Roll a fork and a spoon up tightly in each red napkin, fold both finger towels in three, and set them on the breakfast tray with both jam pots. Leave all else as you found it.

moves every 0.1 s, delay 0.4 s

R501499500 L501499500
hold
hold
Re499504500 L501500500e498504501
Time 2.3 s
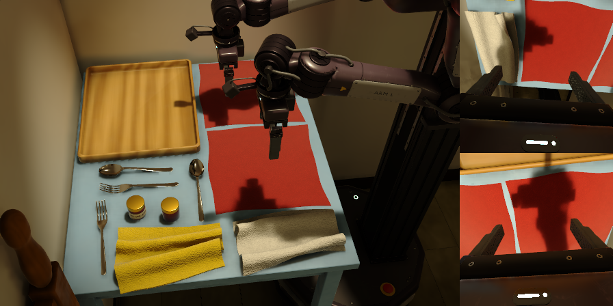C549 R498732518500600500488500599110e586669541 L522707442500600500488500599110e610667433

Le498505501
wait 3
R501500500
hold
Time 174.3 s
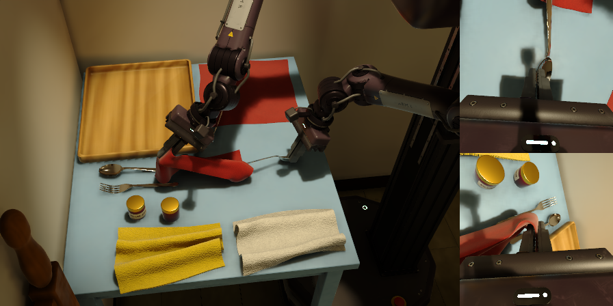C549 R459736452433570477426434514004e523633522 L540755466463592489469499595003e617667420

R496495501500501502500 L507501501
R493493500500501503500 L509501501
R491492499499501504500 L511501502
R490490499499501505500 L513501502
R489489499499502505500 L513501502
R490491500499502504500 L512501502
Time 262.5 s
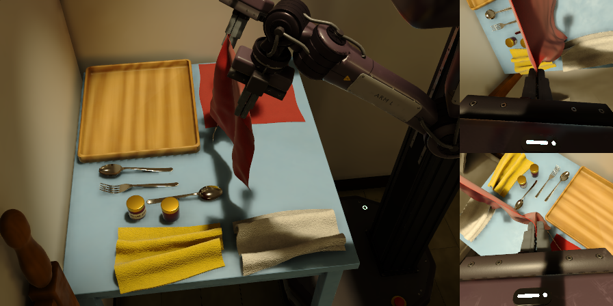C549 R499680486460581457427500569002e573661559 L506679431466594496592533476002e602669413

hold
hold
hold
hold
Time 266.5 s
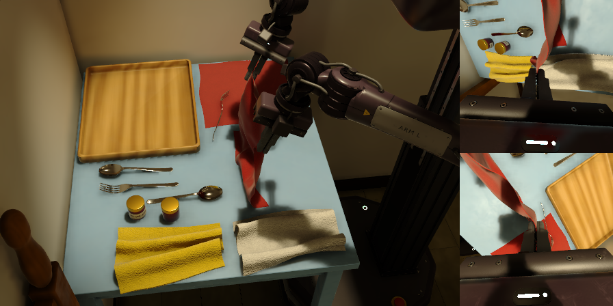C549 R512705487463592487411469535002e559649571 L518708433465593495593535492002e613663388

hold
hold
hold
hold
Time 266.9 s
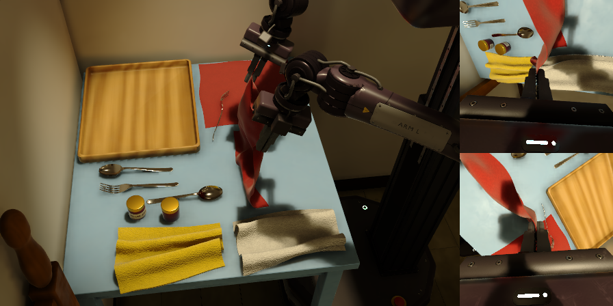C549 R512706486463592487411470535002e558651568 L517708434465593495593535492002e614663389

hold
hold
R501499499e513510494
R501499499e527519489
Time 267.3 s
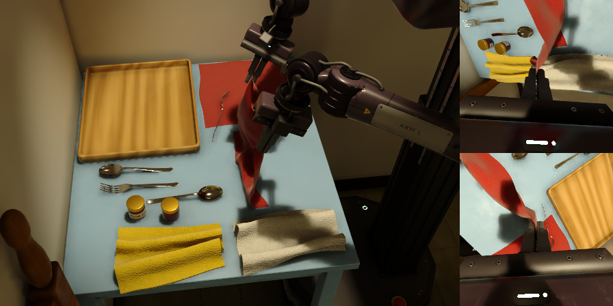C549 R512705485463592487411470535002e558651567 L518708434465593495593535492002e614663389

Re532520487
Re532517487
Re531514487
Re529511489
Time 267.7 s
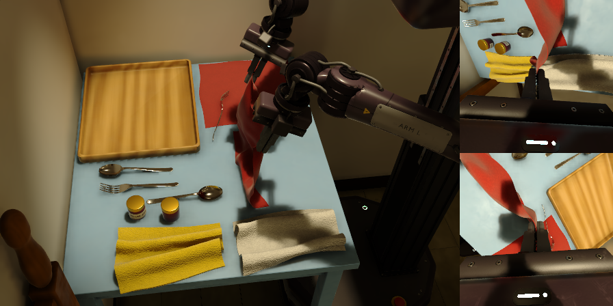C549 R512705485464592487411470535002e560653566 L517708434465593495593535492002e614663389

Re526508491
Re523505493
Re520503496
Re518502497
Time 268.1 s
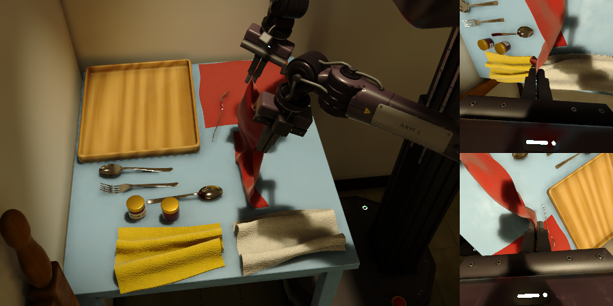C549 R512706485464592487411470535002e575661560 L518708434465593495593535492002e614663389

hold
hold
hold
hold
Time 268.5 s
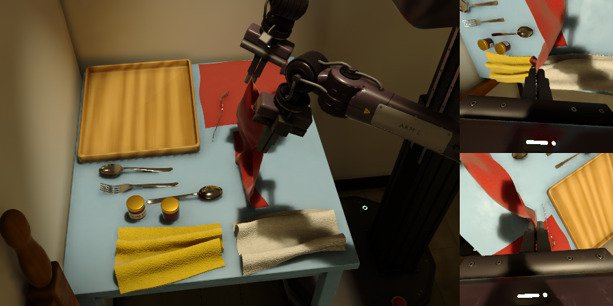C549 R512706485464592487411470535002e586664557 L517708434465593495593535492002e614663389

hold
hold
hold
hold
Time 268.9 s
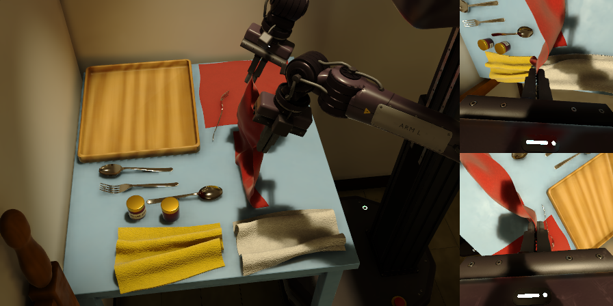C549 R512705485463592487411470535002e588664557 L517708434465593495593535492002e614663389

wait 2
R497494501 L498493500500502500500
R493488502501500500500 L495485500499504500500
R490484502502501500500 L491478499498506500500
R486482502 L486475498497508501500
R482482503502501500500 L483476498496510500500
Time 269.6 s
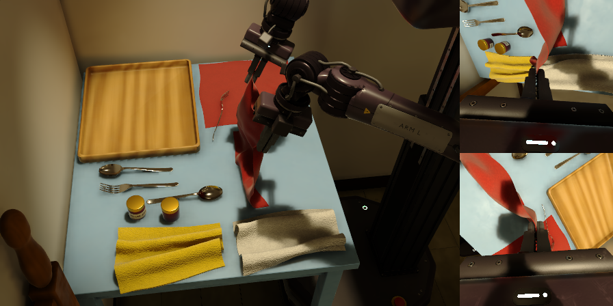C549 R512705485463592487411470535002e588664557 L517708434465593495593535492002e614663389

R479483504502502500500 L480477498495511499500
R475485504501502501500 L475480498495514499500
R472487504500502502500 L471483499494516499500
R479491504500502501500 L475487499495514499500
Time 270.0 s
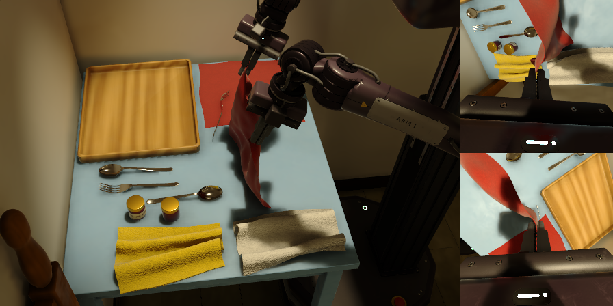C549 R507699486463592489411469535002e592668542 L513700433464593496592535483002e612666397

R490497504 L483492500496510499500
R508505504501500499500 L504501501499504498500
R522512504500499498500 L522507503501497498500
R530515504500497497500 L533512504502494498500
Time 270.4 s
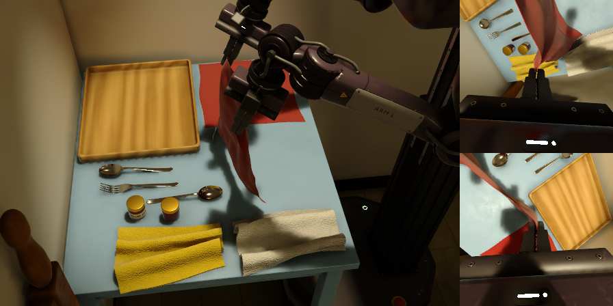C549 R498694487463592491412468536002e588669529 L504692432465594496588532465002e602669409

R530515504500496496500 L535515504503493498500
R527515504500496495500 L531516504503492497500
R524515503500496495500 L528516504503492497500
R524514502501495495500 L526516503503493497500
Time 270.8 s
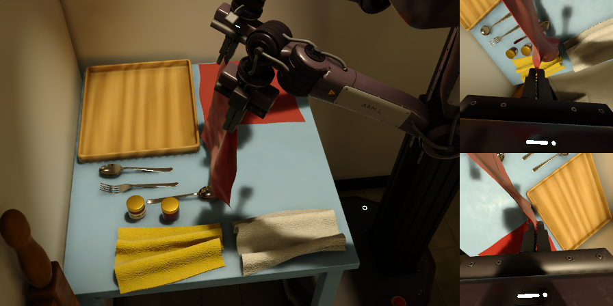C549 R497695489464593492412470537002e590669529 L501691433468595496585528456002e601669412

R524512503501495495500 L526515504502493497500
R521509502500496495500 L522512504502494497500
R516507501500497496500 L517508502501496498500
R509504501 L509504501501497499500
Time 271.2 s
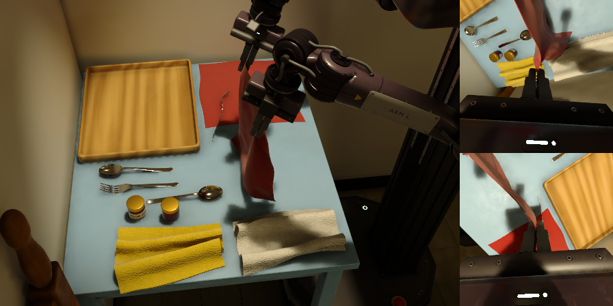C549 R510702491471595490408475532002e599668530 L516698434471596497591526467002e613668406

hold
hold
L501500500
R501499500
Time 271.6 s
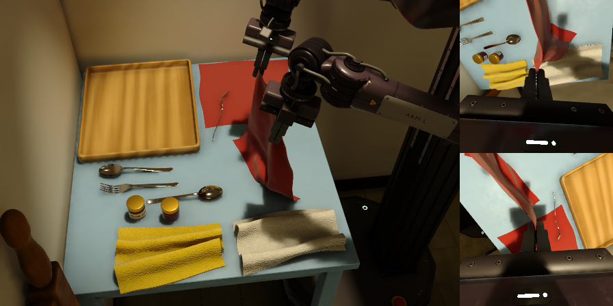C549 R518706491478597489405482526002e606667527 L525703436475597497594523475002e619666402

hold
hold
hold
hold
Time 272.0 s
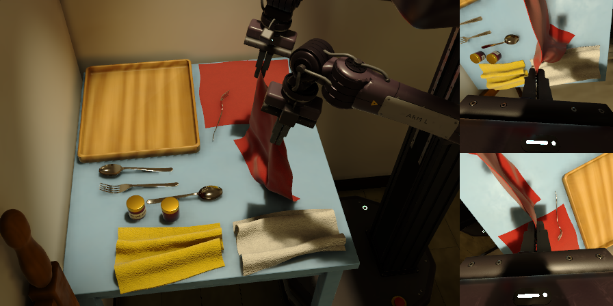C549 R518707492479597489405482525002e607667527 L525704436476597498594523477002e620665402

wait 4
Le498499494
Le496498489
Le495498488
Le494499489
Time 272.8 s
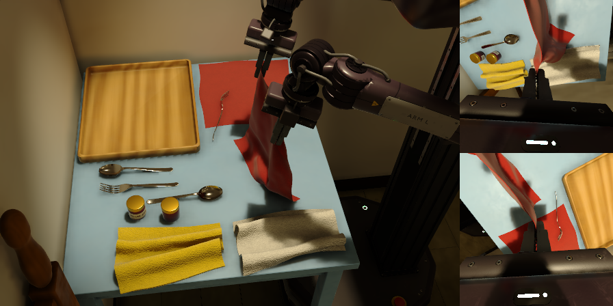C549 R519706491479597489405482525002e607667527 L525704436476597497594523477002e620665401

Le493499490
Le492499490
Le490499491
Le489500492
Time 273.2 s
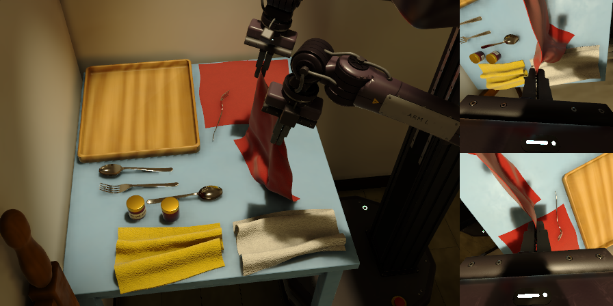C549 R519706491479597489405482525002e607667527 L525704436476597498595523477002e619665398

Le488500492
Le487499493
L501499501e486499492
L500497500498498501500e482497486
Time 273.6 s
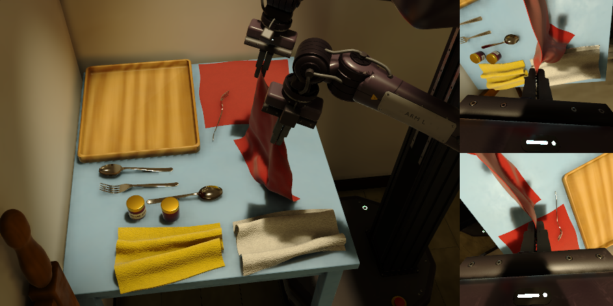C549 R519706491479597489405482525002e607667527 L525704436475597498594523477002e616664393

L500495498496495502500
L499492497495491504500
L498489496494489505500
L498488495493488505500
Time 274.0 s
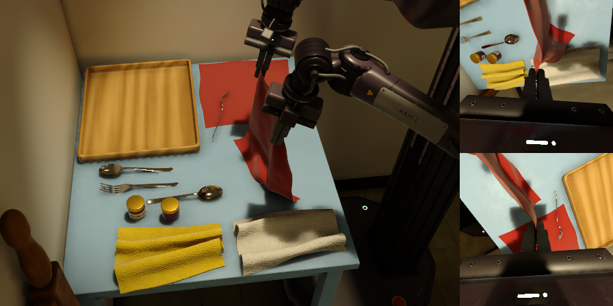C549 R519706491479597489405482525002e607667528 L525704436475597498594523477002e611664390

L499488495493487505500
L500488495493487506500
L500488495493488506500
L500490496494490504500
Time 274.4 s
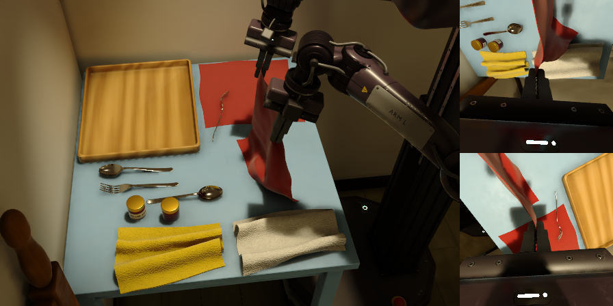C549 R519706491479597489405482525002e607667527 L525702435472595489595527485002e597658376

L501493497496492503500
L501496499498495502500
hold
hold
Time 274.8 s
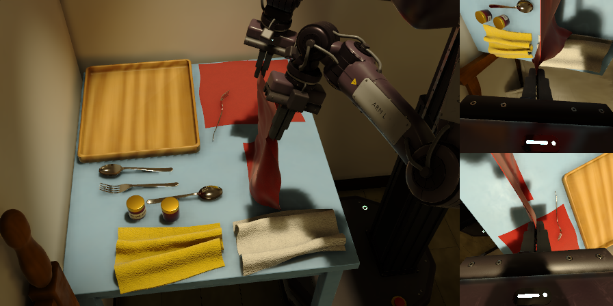C549 R518706491479597489405482525002e607667528 L523697432467590472594534499002e580649369

hold
hold
L501499501
hold
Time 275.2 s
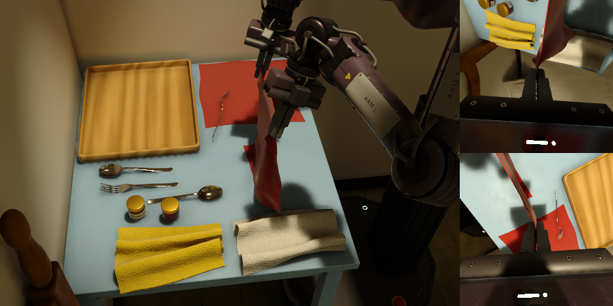C549 R519706491479597489405482525002e607667527 L523694431466587464592538506002e575647369

L501499501
hold
hold
hold
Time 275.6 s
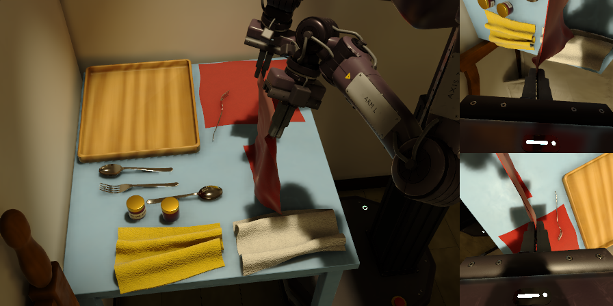C549 R519706491479597489405482525002e607667527 L523694431466587464592538506002e575647369

hold
hold
hold
hold
